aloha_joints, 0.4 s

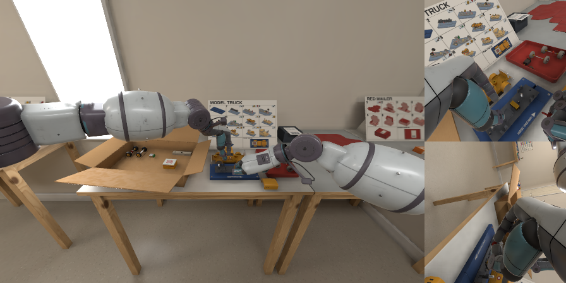R joints 100 59 -65 113 96 -43 -72, 752 -127 73, 63 21 -75, -24 97 8, 0, tips 24 44 133, 27 70 135, 9 55 83. L joints 134 31 -100 93 83 -47 47, 834 -64 104, -12 -24 -96, -90 43 1, 10, tips 22 -36 153, 23 -79 155, 9 -54 93. Torso joints 292. Base. Head 0 28. Camera 266 0 470, 88 0 -47, 0 -100 0
[2.337, 0.536, -1.744, 1.624, 1.444, -0.814, 0.828, 0.08, 0.022, -0.036, 0.153, 0.023, -0.079, 0.155, 0.009, -0.054, 0.093, 1.751, 1.023, -1.141, 1.977, 1.671, -0.749, -1.253, 0.00, 0.024, 0.044, 0.133, 0.027, 0.070, 0.135, 0.009, 0.055, 0.083, 0.292, 0.000, 0.000, 0.000, -0.001, 0.488]

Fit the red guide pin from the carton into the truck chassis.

[2.325, 0.503, -1.749, 1.598, 1.422, -0.806, 0.854, 0.08, 0.022, -0.037, 0.153, 0.023, -0.079, 0.155, 0.009, -0.054, 0.093, 1.767, 1.027, -1.149, 1.937, 1.698, -0.704, -0.987, 0.00, 0.024, 0.047, 0.132, 0.027, 0.068, 0.134, 0.009, 0.055, 0.083, 0.291, 0.000, 0.000, 0.001, -0.001, 0.488]
